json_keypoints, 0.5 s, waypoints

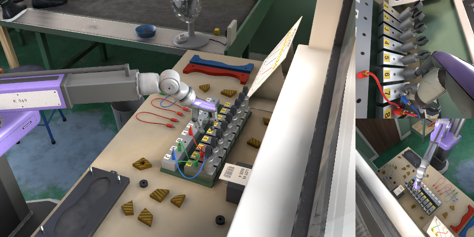R 793 321 122, 25 -24 -94, 69 72 0, 9, tips 15 28 121, 15 67 123, 7 36 86, -9 31 78, -18 32 70. Base. Camera 1142 -647 962, -34 71 -61, 92 40 -4
{"arm": {"points": [763.7, 349.6, 234.2, 783.3, 310.6, 121.6, 803.0, 331.2, 121.5], "thumb": [15.0, 27.9, 121.4], "index": [15.5, 67.2, 122.9], "middle": [6.6, 35.8, 86.3], "ring": [-8.9, 31.3, 78.5], "little": [-18.4, 32.5, 70.0]}, "base": [0.0, 0.0, 0.000]}

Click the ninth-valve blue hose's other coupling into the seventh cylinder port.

{"arm": {"points": [759.0, 316.9, 240.3, 779.7, 295.6, 123.4, 801.1, 308.1, 127.6], "thumb": [14.9, 29.7, 122.1], "index": [15.5, 64.2, 122.6], "middle": [6.6, 36.8, 87.3], "ring": [-9.1, 31.4, 77.7], "little": [-17.9, 32.3, 71.2]}, "base": [0.4, -0.3, 0.001]}
